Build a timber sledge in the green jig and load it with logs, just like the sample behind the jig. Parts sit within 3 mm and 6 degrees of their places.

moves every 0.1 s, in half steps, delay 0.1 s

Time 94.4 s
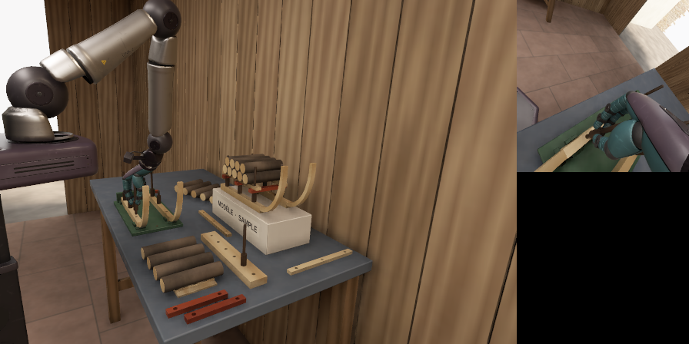C514 R401597502504600497411505546007t515535624i524556625m506558625r490542556l478542551e435459475

R500510498
R500510498
R500510498
R500512498t500514495i499494498r500501499
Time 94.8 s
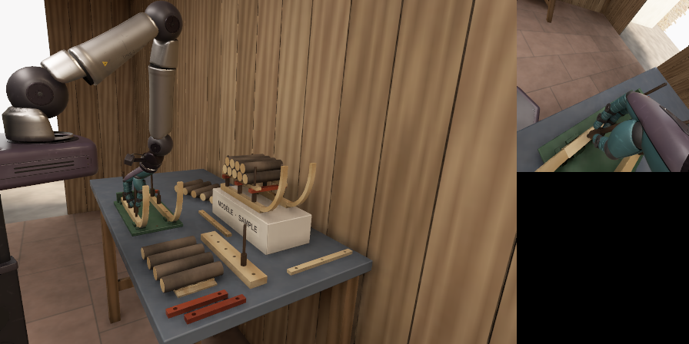C514 R401599502503600496411505546007t515535624i524556625m506558625r490542556l478542551e436461475

R500512498
R500512498
R500510498
R500510498
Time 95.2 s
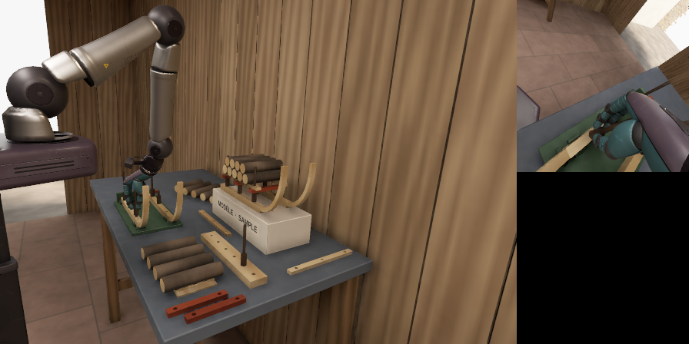C514 R401601502504600496411505546006t515536624i524556625m506558625r490543556l478542551e438463476

R500508498
R500506498
hold
hold
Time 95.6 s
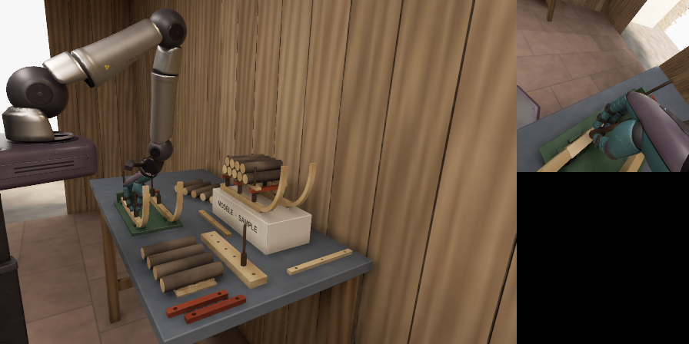C514 R401602502504600497411505546006t515536624i524556625m506558625r490543556l478542551e439465476

R500498498t500510497i499495498m500494497
Rt500503499i500498499m500498499
R500496498t500499500i500501500m500501500
R500492498t500497500i500504500m500503500
R500484498t500495500i500505500m500505500
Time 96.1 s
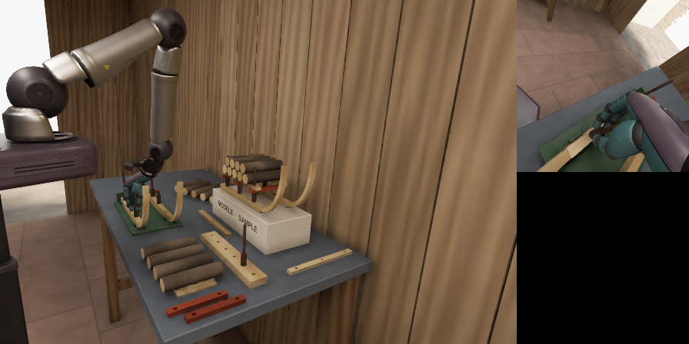C514 R401602502504600496411505546009t515534624i525557625m506560626r490543556l478542551e438464476

R500470498t500490500i500512500m500509500r500498504l501498503e484472491
R500446498t500493500i499509500m500506500r500499504l500499503e466446484
R500420498i499505500r500498507l500498505e445422479
R499398496m501500500r500499504l500499503e423402471
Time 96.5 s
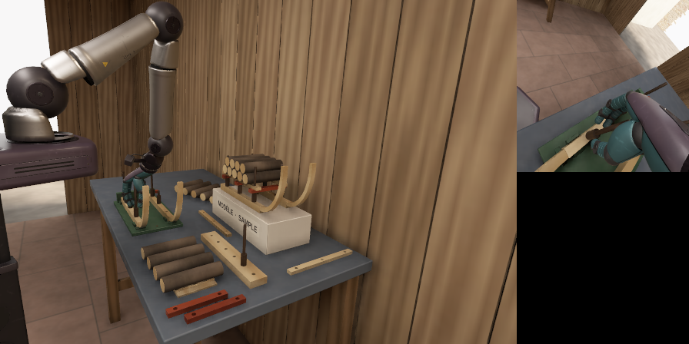C514 R401595503504600497411505546027t515526624i524568625m506568626r490542559l478541554e433455474

R499388496r500500503e410398459
R507396493500504500500r500500502l501500502e417412452
R517410484500510500500r500500502e430428447
R545432469498516500500r500500502e454448446
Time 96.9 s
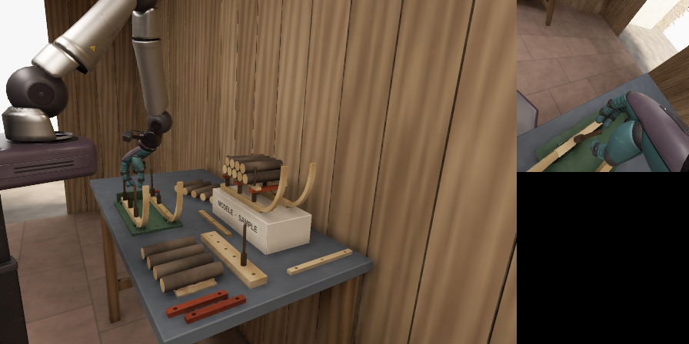C514 R401577502504600497412505547028t515525624i524568625m507568626r490541564l479540557e418439465

R568448454498518500500r500500502l500500502e475464446
R590470439500520500500
R600484431500522498500
R605496426500524498500
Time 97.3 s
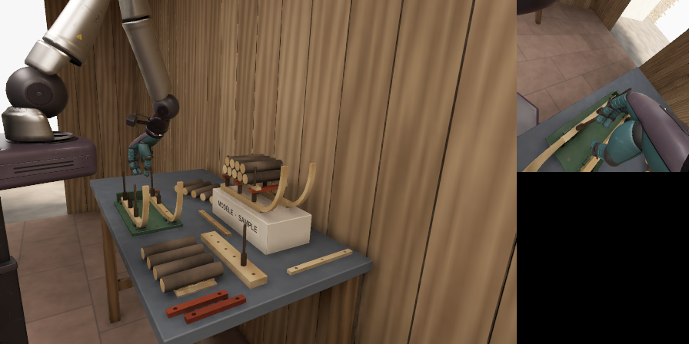C514 R414568494504600496418505556028t515525624i524568625m507568626r490541566l479539559e416434456

R607502425498524498500
R607506425498522498500e541514469
R607508425500522498500
R607508425500524498500
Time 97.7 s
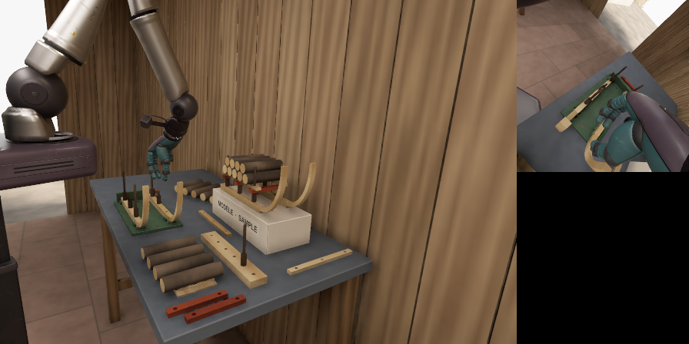C514 R433568481504600495427506568028t515525624i524568625m507568626r490541566l479540559e422436450

R605508426500524498500
R605506426498524498500
R605506426498522498500
R605508426498522498500e545532469
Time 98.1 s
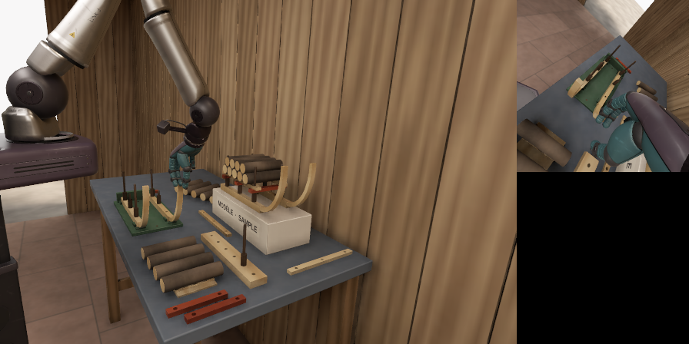C514 R452570467503600494438506578028t515525624i524568625m507568626r490541566l479540559e430440446

R605508426500524498500
R605506426500524498500
R605506426500524498500
R606508428500524498500
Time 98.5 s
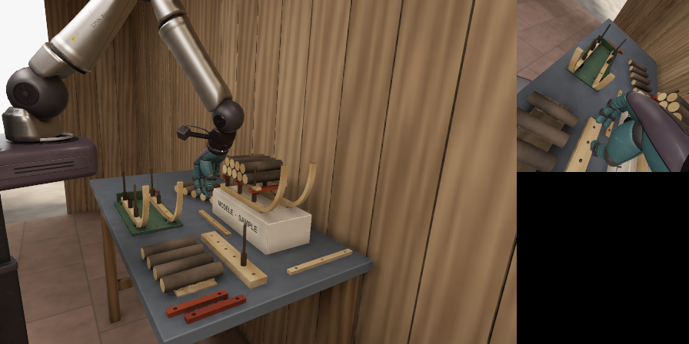C514 R472571454503600493450507586028t515525624i524568625m507568626r490541566l479540559e438447440

R604510428498522498500e548546466
R595516434498522498500
R582524443500520498500
R557534458500516498500
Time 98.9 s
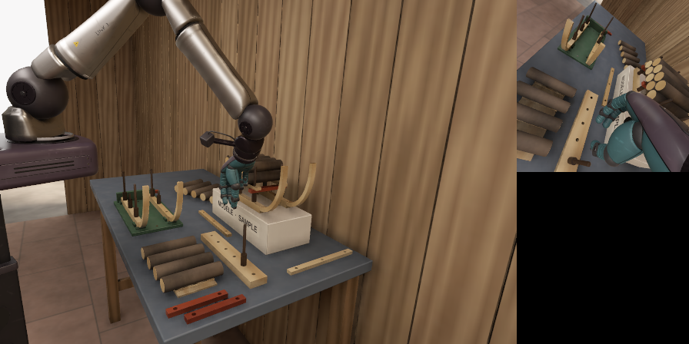C514 R490574442502600492462508592028t515525624i524568625m507568626r490541566l479540559e447456435

R532534475500510498500
R512524489500506498500
hold
hold
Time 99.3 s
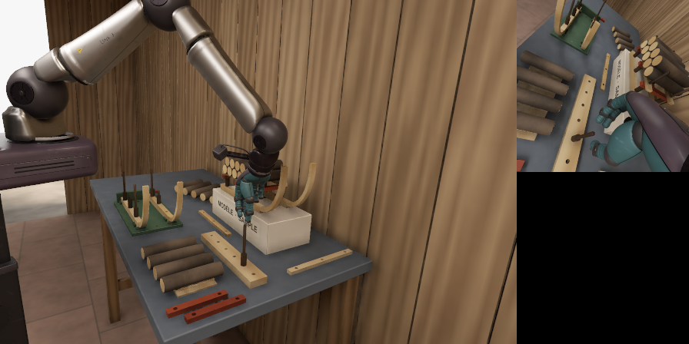C514 R496579437502600492468508594028t515525624i524568625m507568626r490541566l479540559e450461433

hold
R496518501m500499500
R496540501500500498500t501505499i500498499m500497499r500500499l500500499
R496570501t500501500i501500500m500499500r500499500l500499500
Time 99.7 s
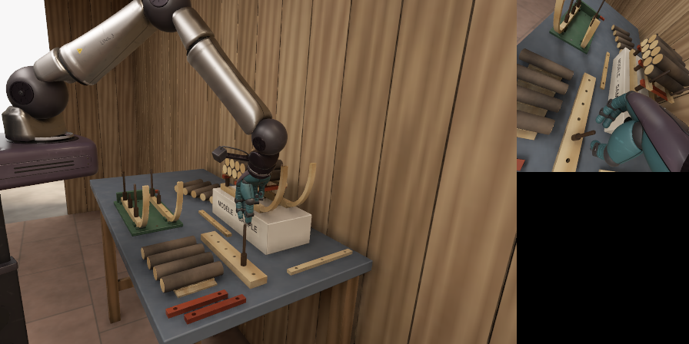C514 R496581437502600492468508595027t515525624i524568625m507567626r490541566l479540559e452463433

R496588501t500505499i500497500m500497499r500500499e531558490
R496596501t501510498i499495499m499495498r500500497l501500497e532566487
R496590499t500498500i500501500m500501500r499500500l501500500e530564488
R496572499t500496501i500502500r500500501e523554493
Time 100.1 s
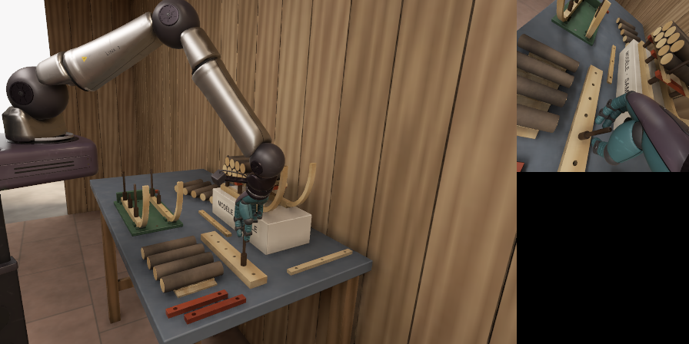C514 R496597438503600492469509595015t516533623i523563624m506563624r490540564l479539558e457474431

R496552499i500502501r500500502l500500502e515538495
R498530500e510526498
R498512500e504510499
Re500502500
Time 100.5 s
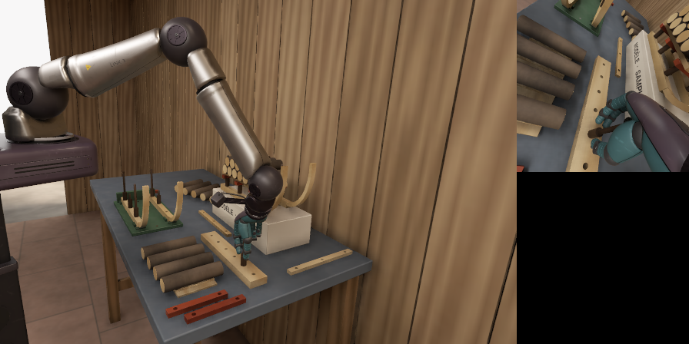C514 R496606438503600492469508595024t515528624i523566625m506566625r490540566l479539560e459479431

hold
hold
Rt500504500i500495500m500495500
hold
Rt500504500i500495500m500495500
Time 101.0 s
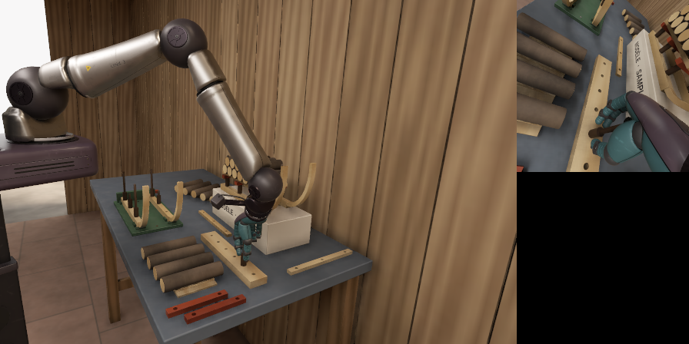C514 R496606438503600492469509595019t515529624i523563626m507564625r490540566l479539560e459479431

Rt500503500i500495500m500495500
Rt500503500i500495500m500495500
Rt500503500i500494500m500495500
Rt500499500i500499500m500497500
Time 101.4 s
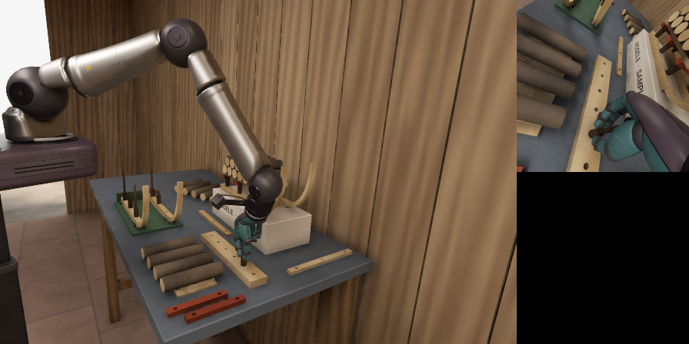C514 R496606438503600492469509595011t515532624i524558626m507558625r490540566l479539560e459479431

Rt500505499i500497499m500498499r500500499
Rt501512497i499495498m499497498r500500497l500500498
Rt501516495i499493497m499495497l501500497
R498490498t501514495r500500497
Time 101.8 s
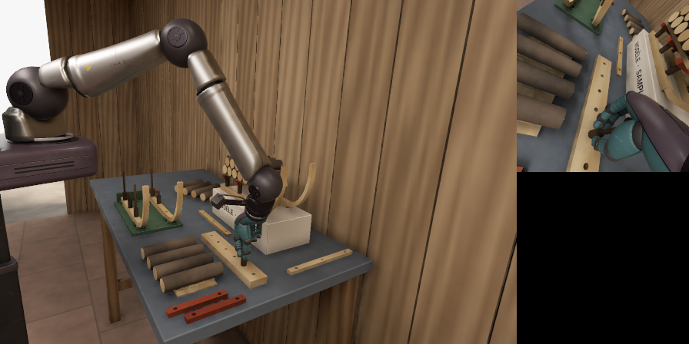C514 R496606438503600492469509595008t515534624i524557626m506557625r490540564l479539558e459479431

R498476498t501514496i498492497m500492497r500500497l501501497
R498458500500498500500r500500497
R495444503500496500500r500500497l500500498
R489438515500490500500r500500497l500500498
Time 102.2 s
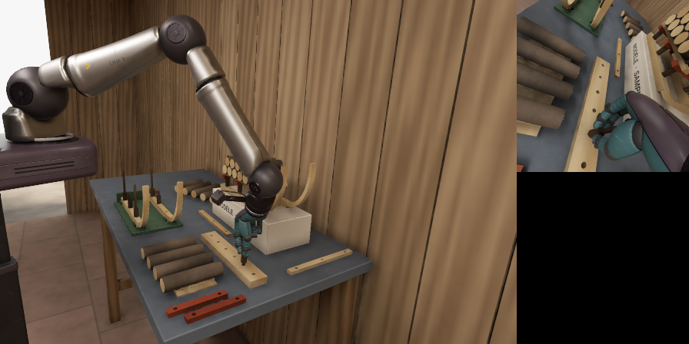C514 R496601438503600492468509594007t515535624i524556625m506557626r490540561l479540555e458475432

R478436535500484500500e476448523
R468442566500476500500r500501498l500501498e475450536
R460454594500472500500
R456470615502470502500
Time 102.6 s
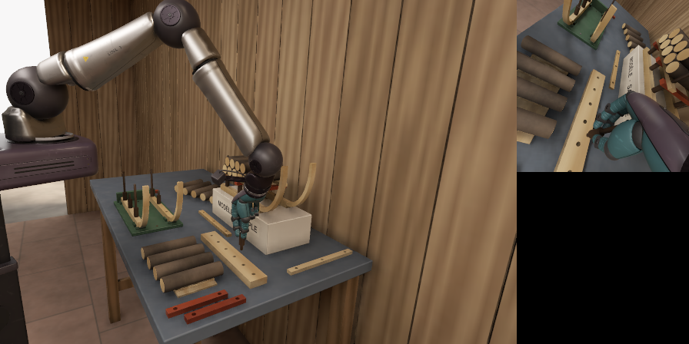C514 R493591445504600492458509590007t515535624i524556625m506557626r490541558l479540552e453466438

R458484625502468502500r499501499l500501499
R459494629502468502500
R457498629502468502500e485500566
R450500626502468502500m500492496r500501499e482500565
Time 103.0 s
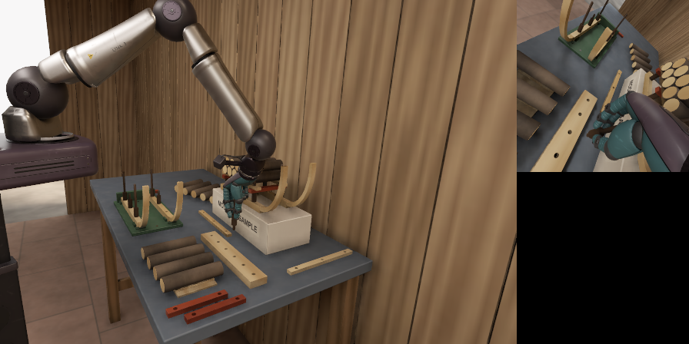C514 R486588468505600494441507580007t515535624i524556625m506557626r490542557l478541551e450464450

R441500622502468502500e480500563
R425500611502466500500e476496562
R410500598502466500500e471490559
R395500585502466502500e466484554
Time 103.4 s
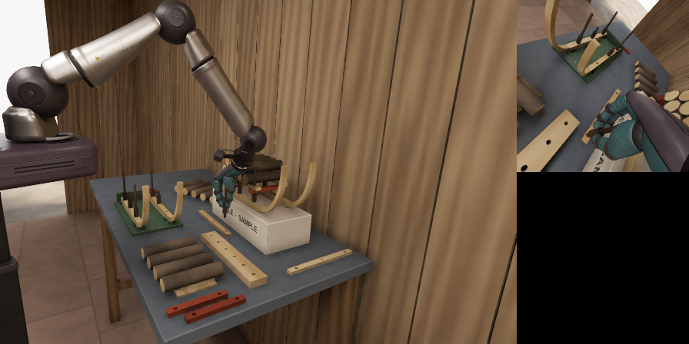C514 R475588489505600496426506567007t515535624i524556625m507557626r490542556l478541551e446463461

R384500570500466502500e465482548
R377500558500466502500e462480542
R373500548502468502500e461478539
R370500545502468502500e459482539
